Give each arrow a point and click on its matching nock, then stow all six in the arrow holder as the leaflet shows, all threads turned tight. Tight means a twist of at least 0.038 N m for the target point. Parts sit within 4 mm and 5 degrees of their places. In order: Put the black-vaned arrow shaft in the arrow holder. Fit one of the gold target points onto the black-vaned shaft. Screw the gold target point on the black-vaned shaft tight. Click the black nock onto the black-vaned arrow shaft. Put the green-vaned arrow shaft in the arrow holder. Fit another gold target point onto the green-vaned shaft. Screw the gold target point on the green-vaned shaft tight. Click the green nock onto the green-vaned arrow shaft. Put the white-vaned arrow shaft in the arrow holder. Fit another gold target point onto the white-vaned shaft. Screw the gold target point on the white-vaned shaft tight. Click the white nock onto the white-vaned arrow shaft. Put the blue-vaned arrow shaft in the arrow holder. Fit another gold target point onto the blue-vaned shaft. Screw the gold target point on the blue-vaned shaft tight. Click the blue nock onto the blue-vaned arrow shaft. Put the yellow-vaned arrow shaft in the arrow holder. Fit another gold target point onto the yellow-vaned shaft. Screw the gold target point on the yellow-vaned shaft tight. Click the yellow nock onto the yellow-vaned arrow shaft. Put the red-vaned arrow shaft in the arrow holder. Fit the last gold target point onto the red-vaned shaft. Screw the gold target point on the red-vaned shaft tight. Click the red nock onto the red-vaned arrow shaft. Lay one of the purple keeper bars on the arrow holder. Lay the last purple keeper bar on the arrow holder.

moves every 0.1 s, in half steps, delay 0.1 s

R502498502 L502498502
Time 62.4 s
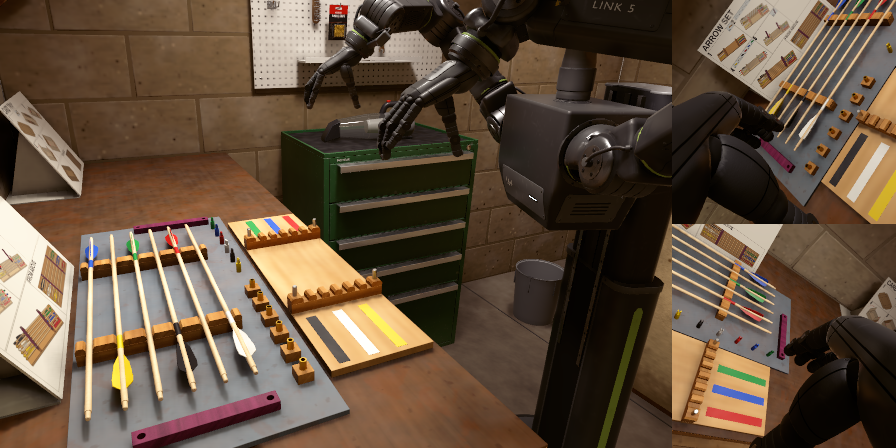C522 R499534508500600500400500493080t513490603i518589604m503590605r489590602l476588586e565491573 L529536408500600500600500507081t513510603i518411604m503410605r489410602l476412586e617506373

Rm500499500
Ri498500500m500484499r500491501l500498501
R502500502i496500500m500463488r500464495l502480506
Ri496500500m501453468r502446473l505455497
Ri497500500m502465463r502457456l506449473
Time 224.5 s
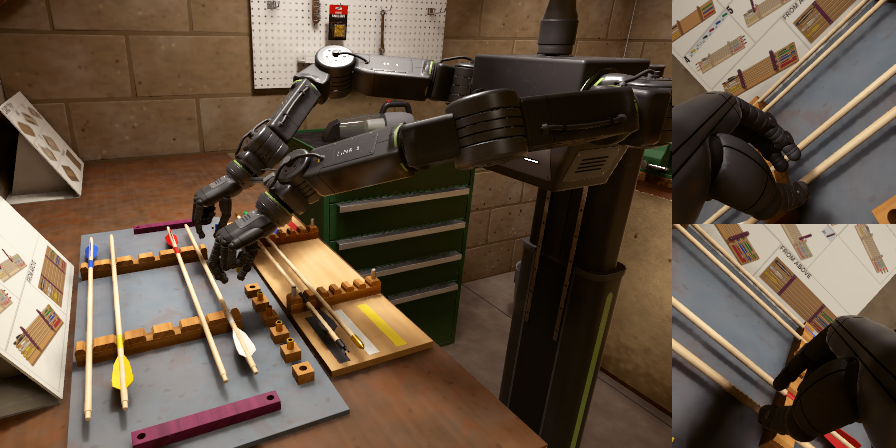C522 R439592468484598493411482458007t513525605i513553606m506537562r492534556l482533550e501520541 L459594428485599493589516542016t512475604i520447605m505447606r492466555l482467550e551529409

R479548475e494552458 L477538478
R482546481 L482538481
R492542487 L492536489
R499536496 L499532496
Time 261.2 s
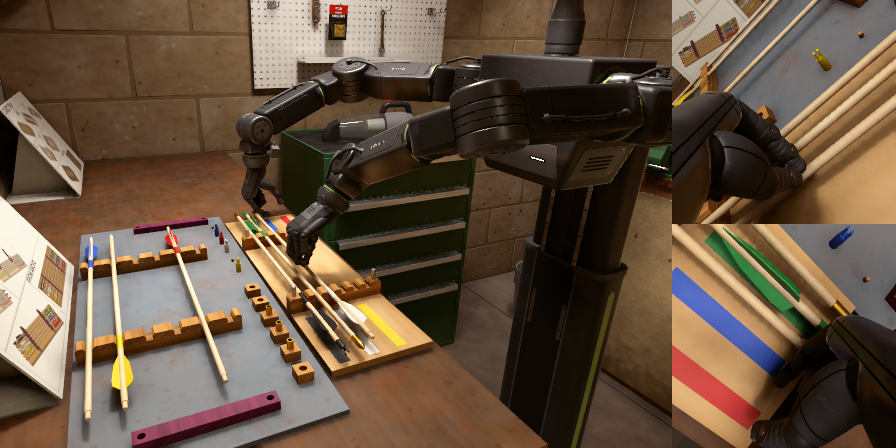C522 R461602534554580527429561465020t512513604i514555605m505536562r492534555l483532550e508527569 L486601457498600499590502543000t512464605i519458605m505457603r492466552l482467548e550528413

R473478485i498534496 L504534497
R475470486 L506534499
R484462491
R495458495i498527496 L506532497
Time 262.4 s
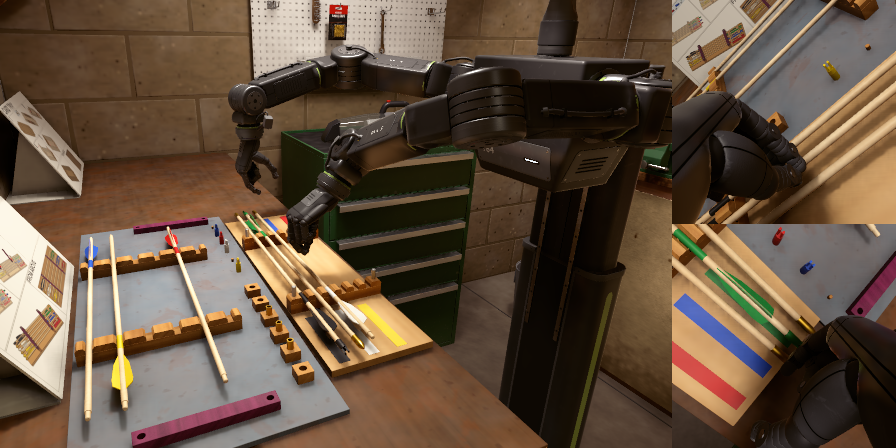C522 R459584533555579527429562466026t512513604i512568605m505537563r492534555l483532550e510519572 L487594457500600500590500543000t512463604i520458605m505458605r492466551l482467547e551523410

Lt502487495r499499498l500499499
Ri500499500 Lt502486495i498506498m500507497l500500499
Lt501491497i498504499m500505498r500500498l500500498
L504500499t500498499i499501499m499502499
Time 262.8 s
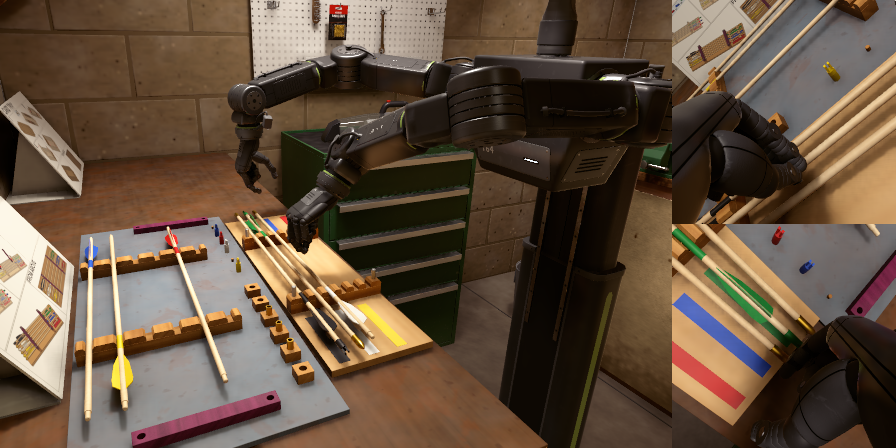C522 R458585533556578527430562466025t512513604i513566605m505537563r492534555l483532550e510519572 L487594457500600500590500543000t513462604i520457605m506458605r491465550l482466545e551523410

R506498501 Lt500499499i500501500m498500500r500500501l500500501
R508498500 Lr500501503l501501503
Lt501496498i500502499m500501499
hold
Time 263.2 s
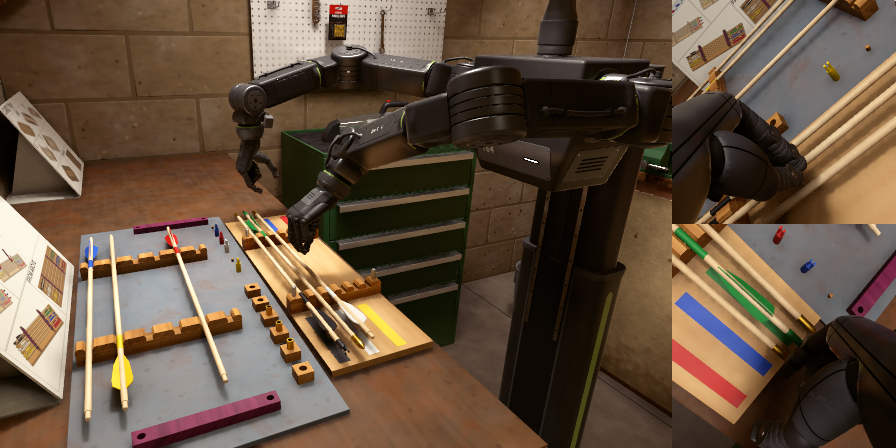C522 R459584533556578527430562466025t512513604i513566605m505537563r492534555l483532550e510519572 L487594457500600500590500543000t513464604i520457606m504458605r492466551l482467547e551523410

Lt501495498i499502499m500502499
Ll500500499
Lr500500499
hold
Lt500499500i500498501m500502498l500499500
Lt500512503i502485503m499508489r500500501
Lt499531503i497468502m499510474l500500501
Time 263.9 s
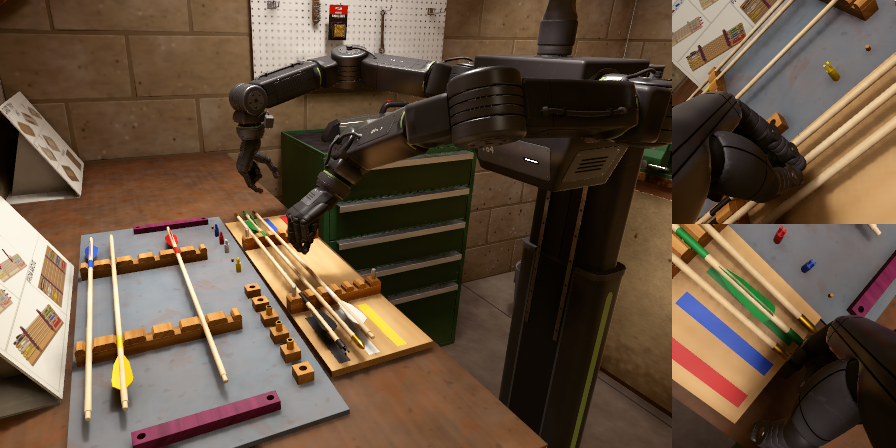C522 R459584533556578527430562466025t512513604i513566605m505537563r492534555l483532550e510519572 L487594457500600500590500543000t513464604i520455606m505459604r492466551l482466546e551523410

Lt499534501i495462498m499506465r500501502l500501502
Lt500533497i493470496m501498472r500501503l500501502
Lt500522496i495483496m502496484l500501502
Li497492497m501498496
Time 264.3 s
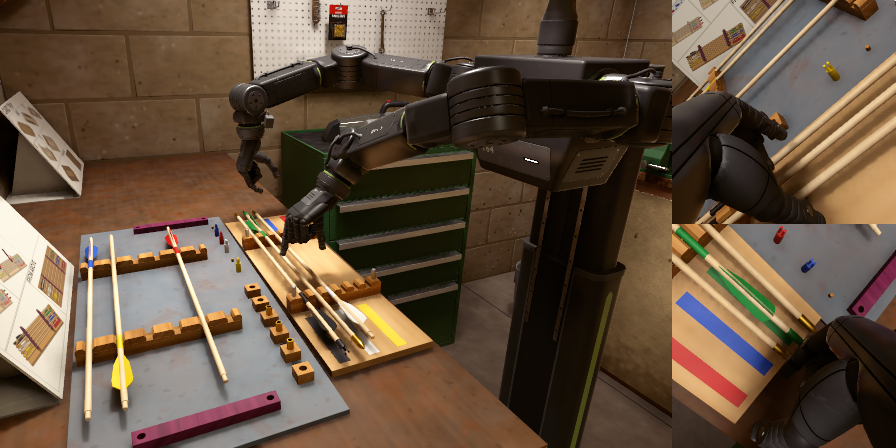C522 R459584533556578527430562466025t512513604i513566605m505537563r492534555l483532550e510519572 L487594457500600500590500543048t513501606i515417606m504466567r492467554l482467548e551523410

Lm501499497r500499501l500500501
Li499498499m500499498
hold
Rt500496501i501505501m500500505
Rt500488501i502512501m499505521
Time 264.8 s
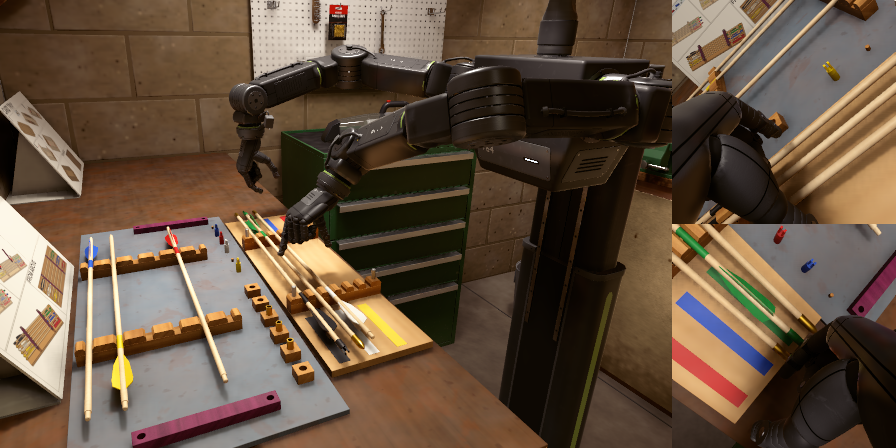C522 R459584533556578527430562466025t512513604i513566605m505537563r492534555l483532550e510519572 L487594457500600500590500543059t512510603i513414605m505464562r492466555l482467550e551523410

Rt500481500i504518500m499525538
Rt500481498i505517499m498546536
Ri505511498m501546520
Rm503529504
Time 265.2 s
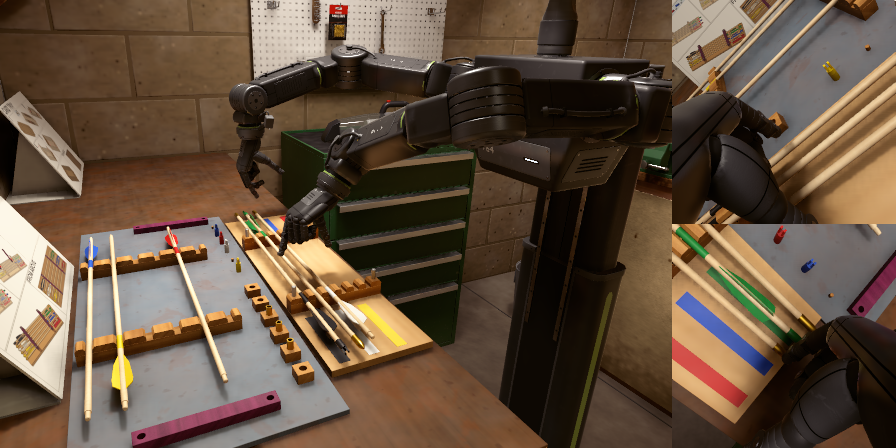C522 R459584533556578527430562466063t512495605i516584606m502558601r492534555l483532550e510519572 L487594457500600500590500543059t512510603i513414605m505464562r492466555l482467550e551523410

Rm502513499
hold
R505500495498500502500t500503501i501497500m501495500 L500496498498502500500t500497501i500504501
R513502485496500511500t500504501i501496500m500495500 L491484498494506499500t500491501i500510500e496484513
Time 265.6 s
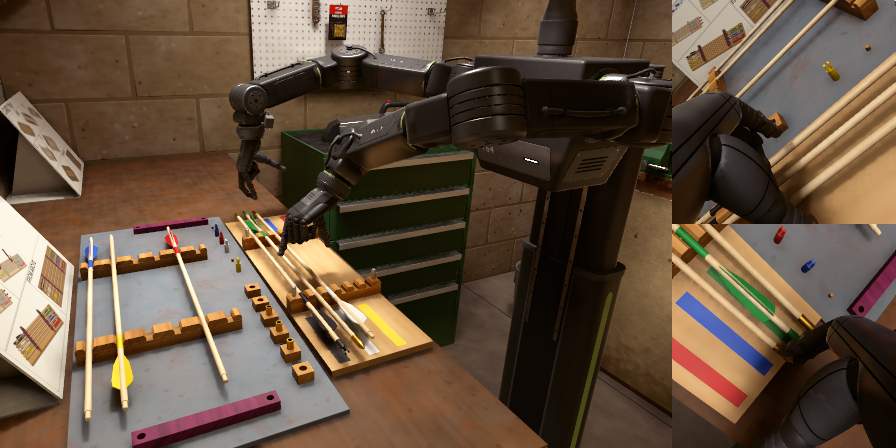C522 R459584533556578527430562466080t512490603i519587605m505589605r492534555l483532550e510519572 L487594457500600500590500543059t512510603i513414605m505464562r492466555l482467550e551523410

R522504476491500518500i500497500m500495500 L485474495489510498500t500489501i500511500
R531506468488500525500t500506500i500500499m500495500 L483474495487512498500t500488500
R532508463488500525500t500505500i500502498m500495500 L485480497486514499500t500489500i500508500
R533508461486502525500t500505500i500503498m500495500 L483490497483516497500t500489500i500512500
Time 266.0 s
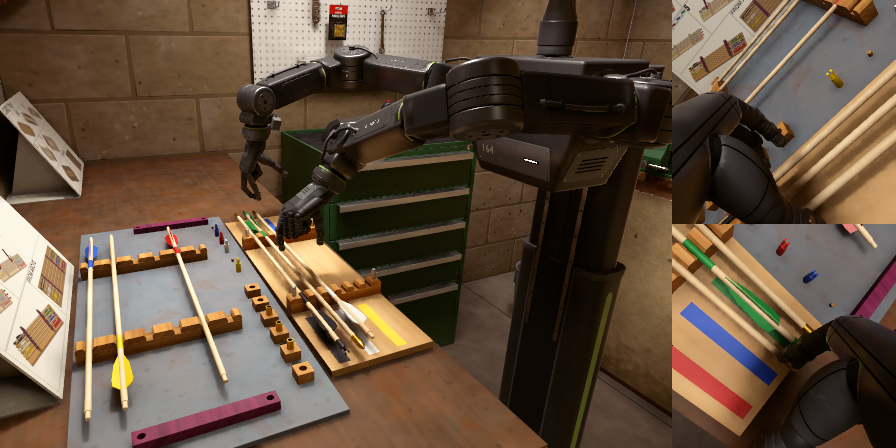C522 R461586530549584524425555463073t512495604i519579607m505582605r492534555l483532550e513519576 L484591457501600495592501539042t513499605i513426605m505464562r492466555l482467550e551520412

R531508462486500525500t500505500i500508498m500495500 L481494495479520496500t500488500i500512500
R532508463486500525500t500505500m500495500e517502525 L479498496475524497500t500490500i500511500e492512522
R532508463486500525500t500505500m500495500 L479498496473528495500t500491500i500506500e491524518
R532508463486500525500t500505500m500495500 L479502498471530495500t500492500i500506500e493532516
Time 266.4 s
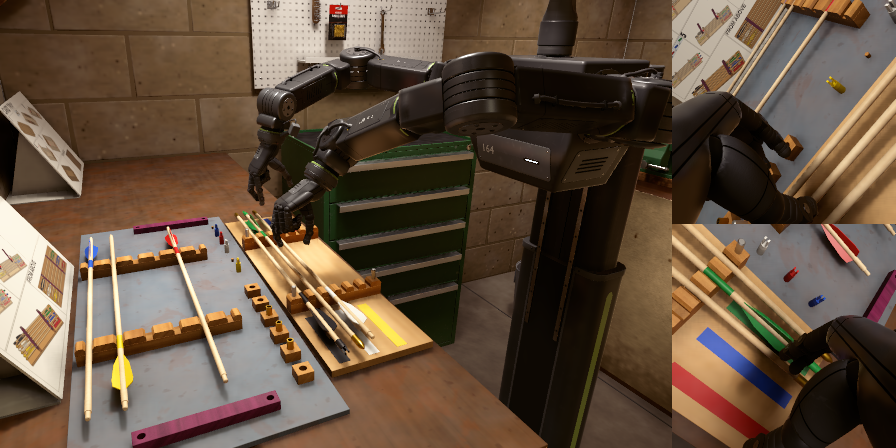C522 R466587523536592518417540460066t512502604i519584606m505576605r492534555l483532550e516520581 L481590456502599484596503529022t513485605i513439606m505464562r492466555l482467550e549519415

R534510463486500525500t500505500m500495500 L481504495473528495500t500497499i500507499e493534516
R532510463486500525500t500505500m500495500e508508509 L481504495473526497500t500500499i500502500e495534515
R532510463486500525500t500505500m500495500e508510511 L483504497475524497500t500500499i500501500e494534513
R532508463486500525500t500504500m500495500e505506505 L485504497477522496500t500495500i500504499e496534513
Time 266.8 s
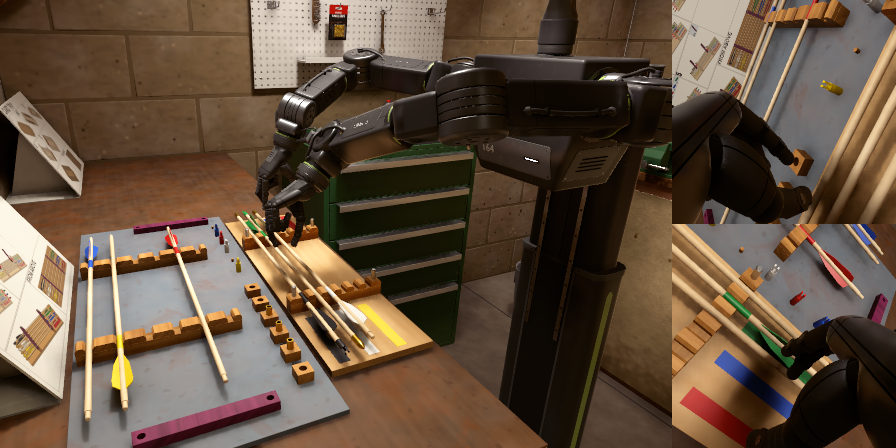C522 R470589517522597511413524458058t513507604i520587605m505570605r492534555l483532550e519521585 L477590455501595468599503512012t513479604i513446605m505464562r492466555l482467550e548524418

R534508463486500525500t500504500m500495500e505514507 L485504497479522498500t500498501i499499500e498534511
R534510463489500527500t500504500m500495500 L487506496479522498500t500499500i500502499e498532511
R530508466488500523500m500495500 L487504496481520497500i500497500e496530513
R520504476491500516500t500503500m500495500 L493502497486514499500e500522508
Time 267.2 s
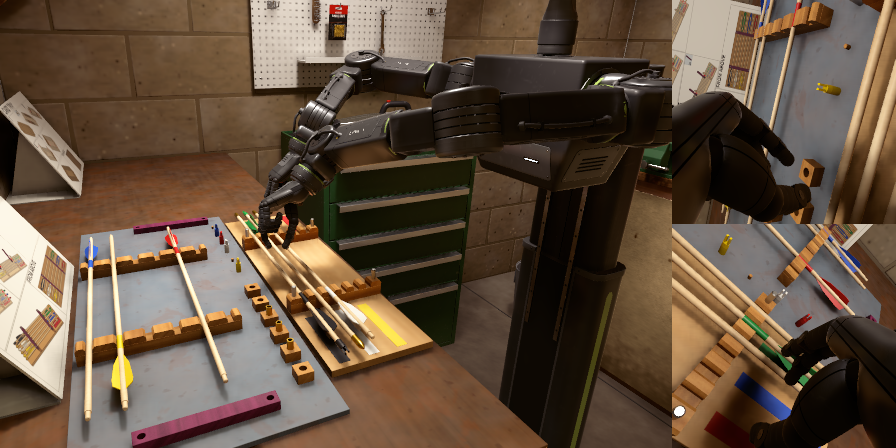C522 R474591511507600504410508457050t513512604i520587605m505564605r492534555l483532550e520522586 L474591454498590456600501499010t513477604i513446605m505464562r492466555l482467550e548530419

R512502488t500503500m500495500
Rt500503500m500495500 Lt500500501
Rt500503500m500495500
Rt500503500m500495500
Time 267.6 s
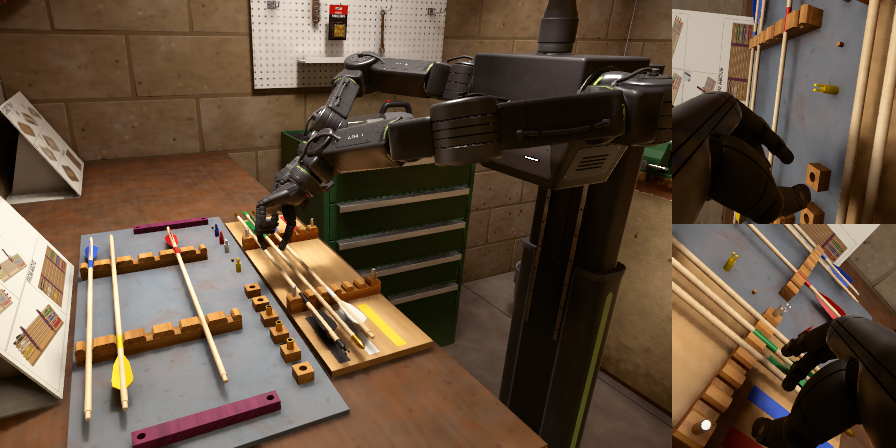C522 R476592508500600500410500457044t513516604i520587605m505557605r492534555l483532550e520523586 L472591454496587450600500492011t513478604i513445605m505464562r492466555l482467550e548532420

Rt500503500m500495500 Lt500499500
Rt500503500m500495500
Rt500503500m500495500
R500498500t500503500m500495500
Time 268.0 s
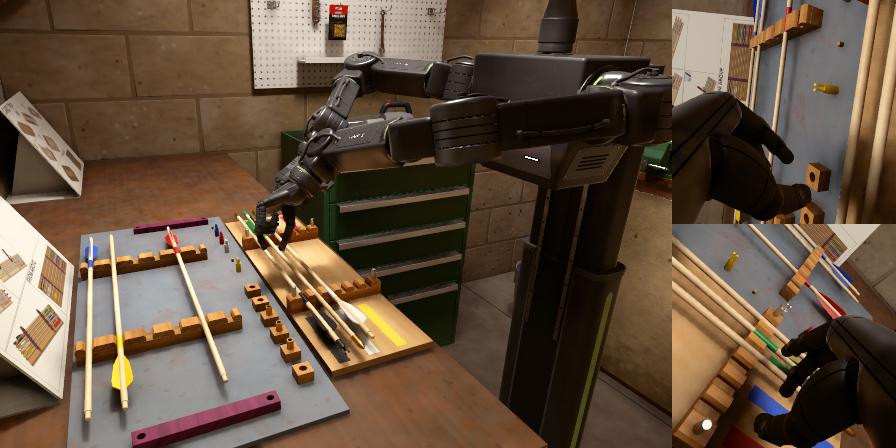C522 R476592508500600500410500457037t513519604i520587605m505551605r492534555l483532550e520523586 L472591454496587450600500492011t513477605i513445605m505464562r492466555l482467550e548532420

Rt500503500m500495500
Rt500503500m500495500
Rt500503500m500495500
Rt500503500
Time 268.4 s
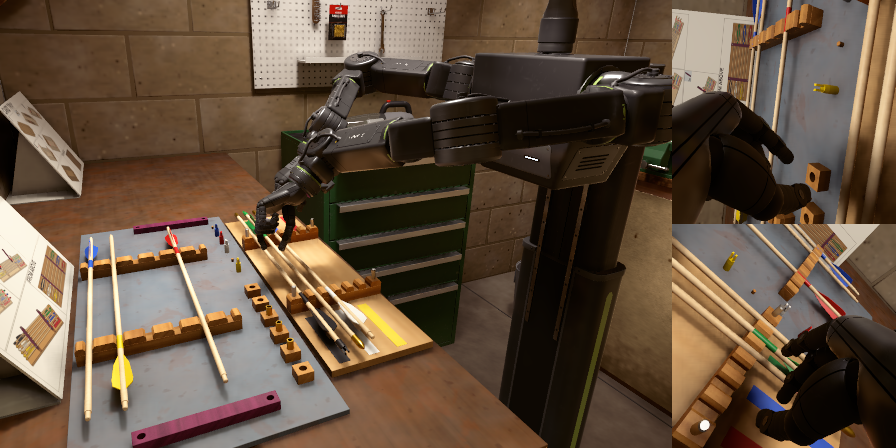C522 R476592508500600500410500457032t513522605i520587605m505546605r492534555l483532550e520523586 L472591454496587450600500492011t513477605i513445605m505464562r492466555l482467550e548532420

Rt500503500
Rt500503500
Rt500504500
B502493500
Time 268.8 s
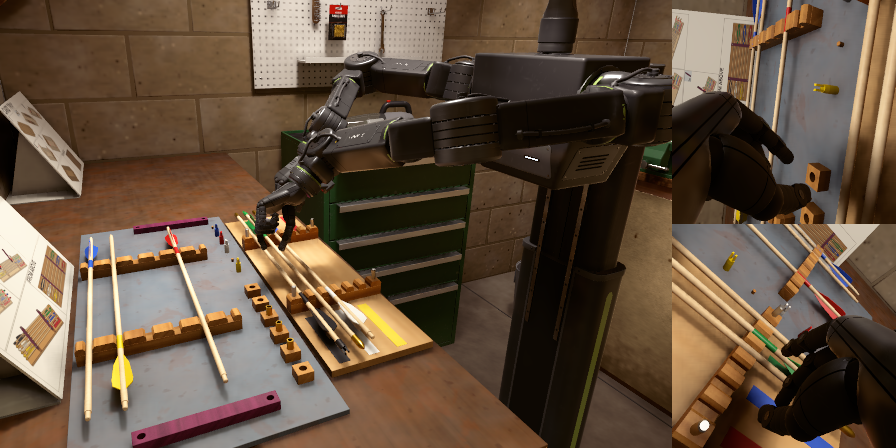C522 R476592508500600500410500457026t513525605i520587605m505542605r492534555l483532550e520523586 L472591454496587450600500492011t513477605i513445605m505464562r492466555l482467550e548532420

Rt500504500 B505482500
Rt500504500 B509470500
B512460500
Rt499504500 B515452500
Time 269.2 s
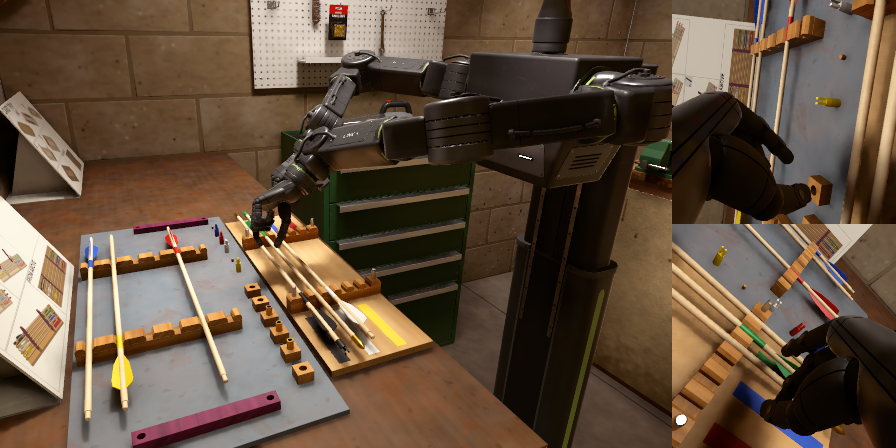C522 R472592512500600500410500457021t513530605i520587605m505542605r492534555l483532550e515523591 L469591458496587451600501492011t513477605i513445605m505464562r492466555l482467550e543532426

Rt499504500 B516448500
Rt500504500 B515448500
R506496497t500501499i500499500m500499499 B514452500
Rt501506498i500496501m500497498r500500499l500501499 B512459500
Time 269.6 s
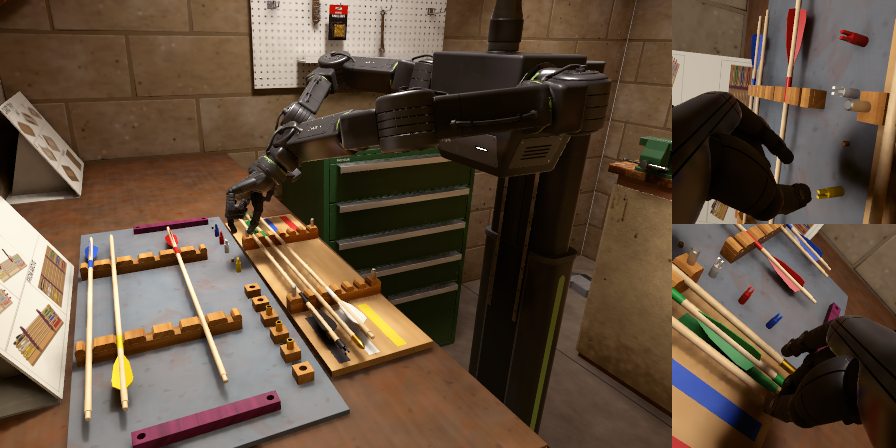C522 R456593530501600500410500457018t513534605i520587605m505542606r492534555l483532550e500523608 L452592476496587450600500492011t513477605i513445605m505464562r492466555l482467550e528532442

Rt500503500i500496500m500499500r499500500 B510468500
Ri500496500 B506480500
Ri500497499r500500501l500500501
Ri501496499m500499499
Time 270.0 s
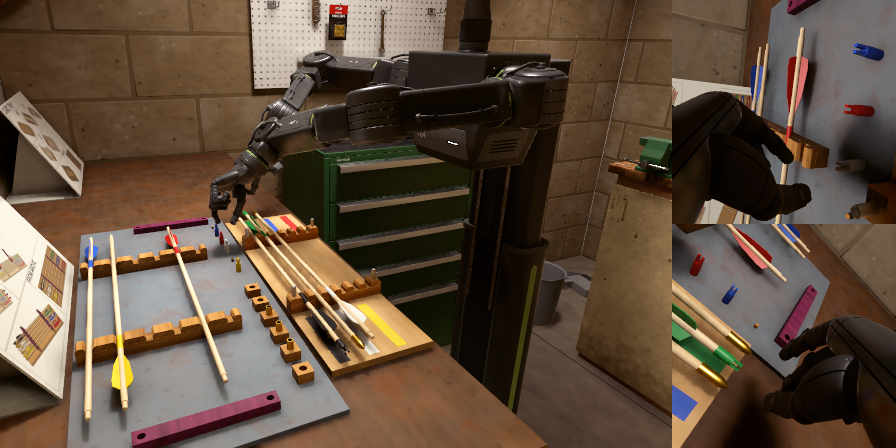C522 R447592541501600500410500457014t513535605i519582606m505542606r491534555l482533549e490523618 L443592487496586450600500492011t513477605i513445605m505464562r492466555l482467550e519532452

Ri501496500
Ri500494500
Ri500493500
hold
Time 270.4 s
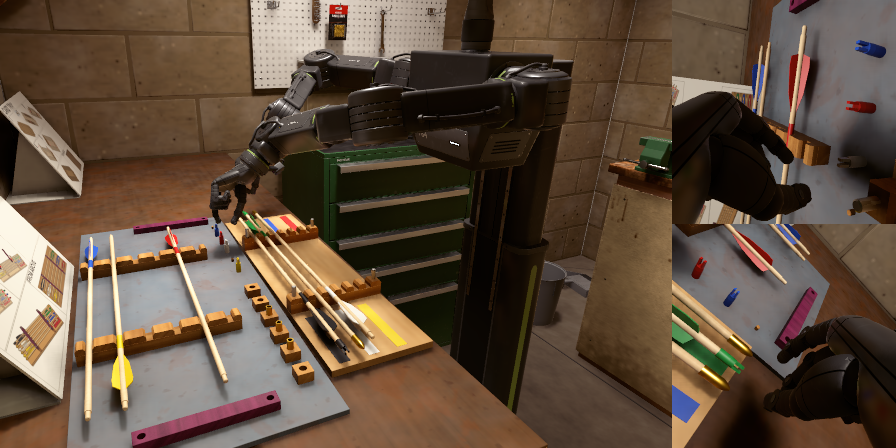C522 R448592539500600500410500456012t513536605i520577605m505543606r492534556l482533550e491523619 L444591486496587450600500492011t513477605i513445605m505464562r492466555l482467550e519532453

Ri500494500
Ri500494500
Ri500494500
Ri500495500
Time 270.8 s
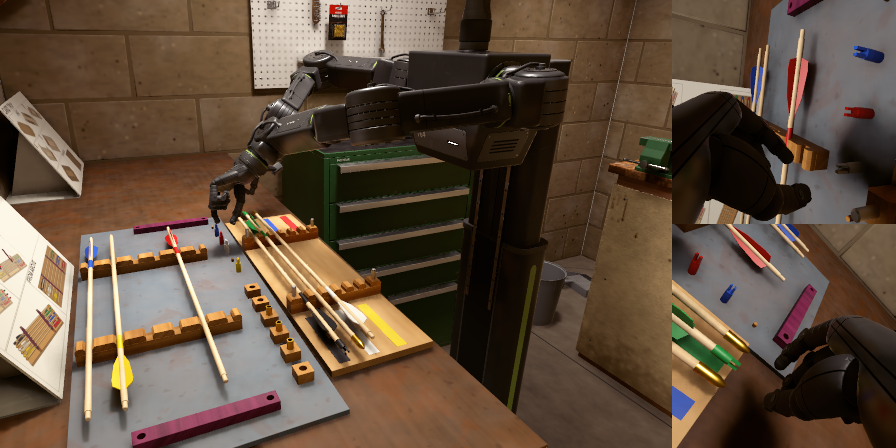C522 R447592540500600500410500457007t513536605i520568605m505543606r492534556l482533550e491523619 L443591487496587450600500492011t513477605i513445605m505464562r492466555l482467550e519532453

Ri500495500
Ri500495500
Ri500496500
Ri500496500 L504506499
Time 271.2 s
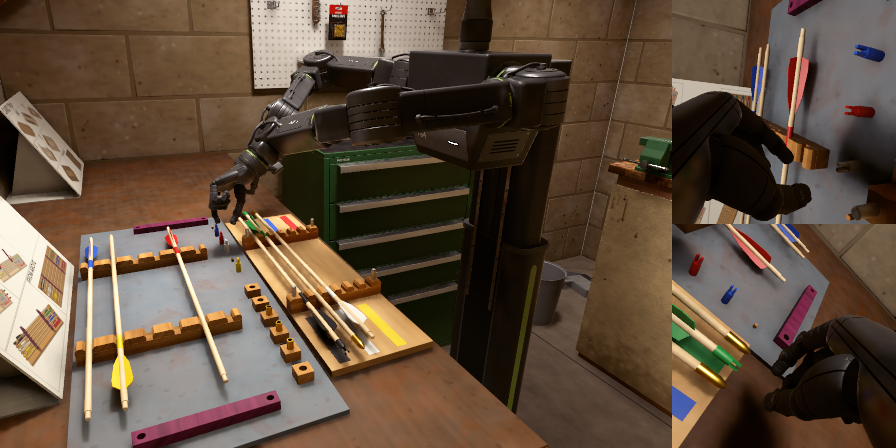C522 R447592540500600500410500457004t513536605i520562605m505543606r492534556l482533550e491523619 L443591486496587450600500492011t513477605i513445605m505464562r492466555l482467550e519532453

Ri500496500 L502530500e501538508
Ri500496500 L500554502e505564513
Ri500496500 L498562502e509578515
Ri500496500 L500558502e509570517
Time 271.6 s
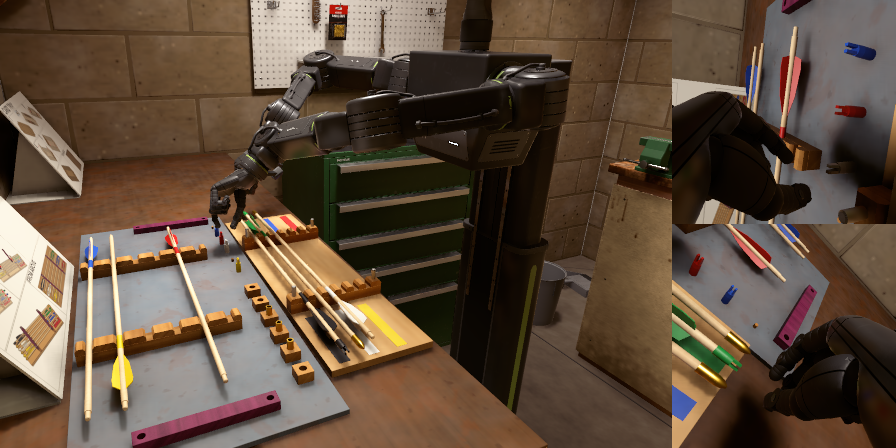C522 R447592540500600500410500457001t513536605i520557605m505543606r492534556l482533550e491523619 L443595487496587450600500493011t513477605i513444605m505464562r492466555l482467550e519537454

Ri500496500 L502550500e511562514
Ri500496500 L504540497e510550512
Ri500496500 L504526497e508534509
Ri500496500
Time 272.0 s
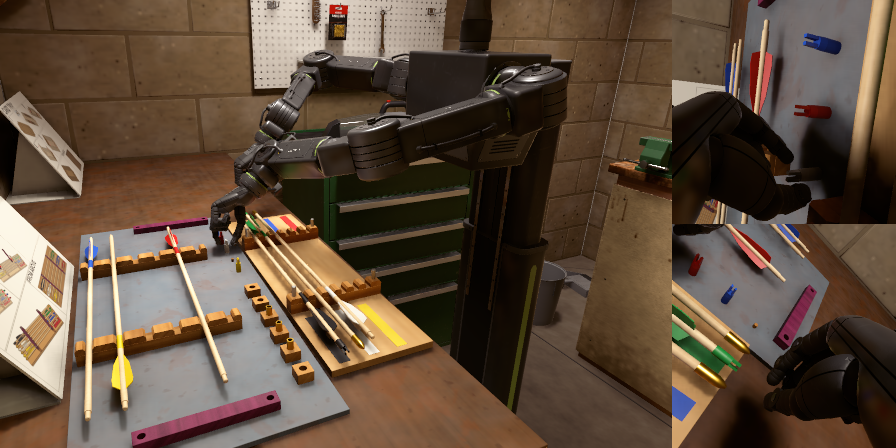C522 R447592540500600500410500457000t513536605i520552605m505543606r492534556l482533550e491523619 L442605487497587450600500493011t513477605i513444605m505464562r492466555l482467550e521547456

Ri500496500
Ri500495500
Ri500495500
Ri500495500 Lt500499500
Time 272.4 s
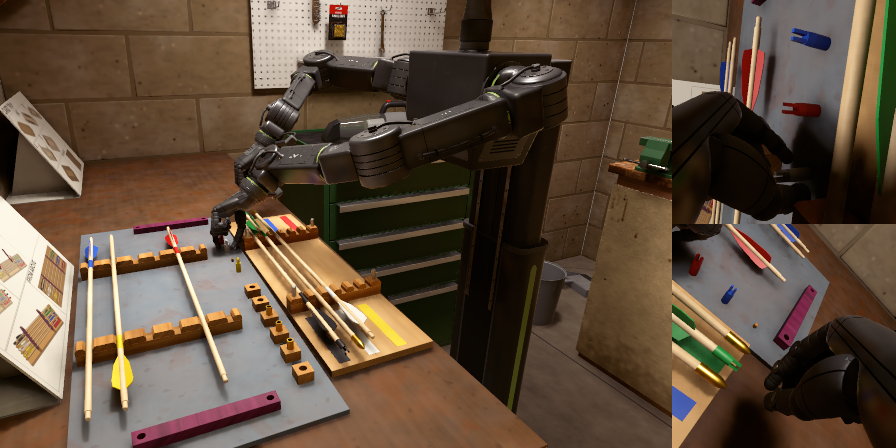C522 R447592540500600500410500457000t513536605i520547605m505543606r492534556l482533550e491523619 L442606487496587450600500492010t512477605i513444605m505464562r492466555l482467550e521549456

Rt500504499i499499500m500498499l500500499 Lt500495500i500503501
Rt500505498i499499499m500497499r500500498l500500498 Lt500495500i500503500
Lt500495500i500505500
Lt500495500i500506500
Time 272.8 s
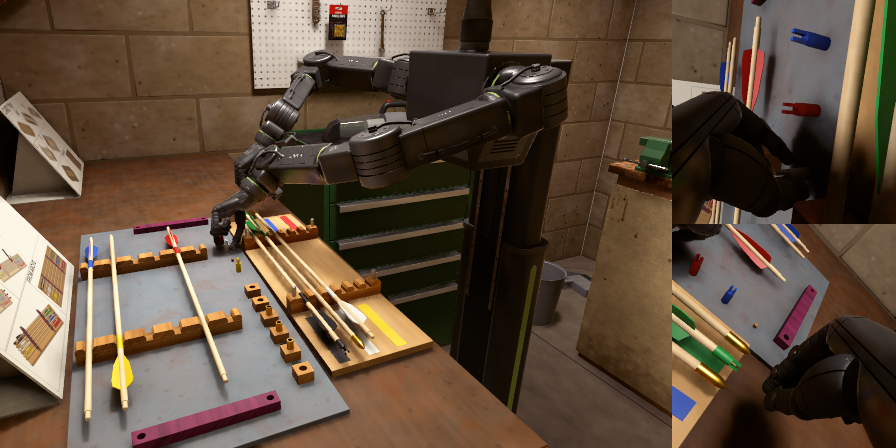C522 R447592540500600500410500457000t513536605i520545605m506543606r492534555l482533550e491523619 L442606487496587450600500492006t512473605i513446606m505464562r492466555l482467550e521549456

Rt500505498r500501498l500500499 Lt500495500
Rm499497498l500500498 Lt500500499i500506500
Rr500501498 Lt501497499i501504499
Lt501494498i501506498m500500498r500500499l501500499
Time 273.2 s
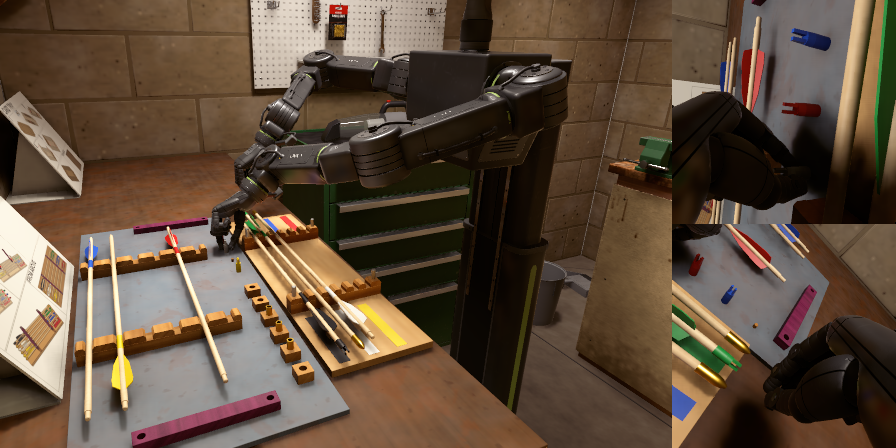C522 R447592540500600500410500457000t513537604i520545605m506542606r492534553l482533548e491523619 L443606487496587450600500492001t512471605i513451606m505464562r492466555l482467550e521549456

Rl500501499 Li501504498r500500498l501499498
Lt500492498i500505498m500500497
R513496481r500500499 L506480497502500502500t500494498r500500498l500500498
R522496457 L509456492506500501500m500500498r500500498l500500498
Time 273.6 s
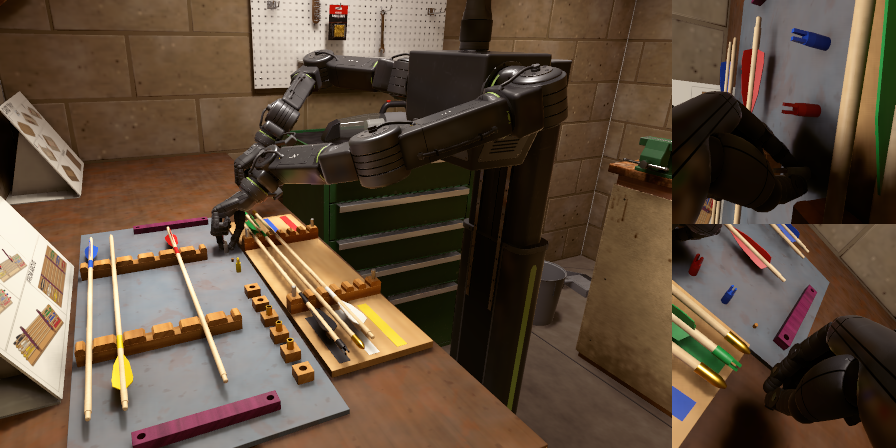C522 R447592540500600500410500457000t513537604i520545605m505542605r492535552l482534546e491523619 L442606487496587450600500492000t513470605i513452606m505463560r492466554l482467548e521549456

R532494435 L520430478515498505500
R538494424 L531410460529496511500e521456405
R540492421 L549416438536494516500e540456376
R542492421 L564434421540492519500e562466362
